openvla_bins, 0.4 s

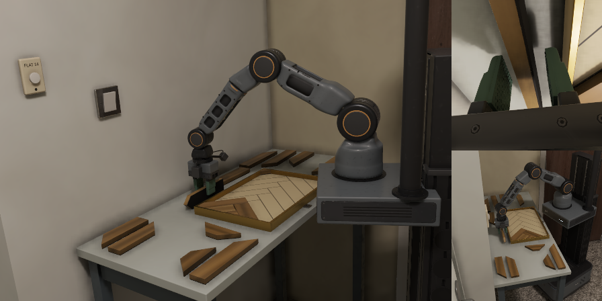R -72 135 1623, 6 96 27, 83 10 -55, 38. Base. Camera 602, -7 -96 -27

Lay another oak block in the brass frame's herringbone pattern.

128 128 128 128 128 128 20 128 128 128
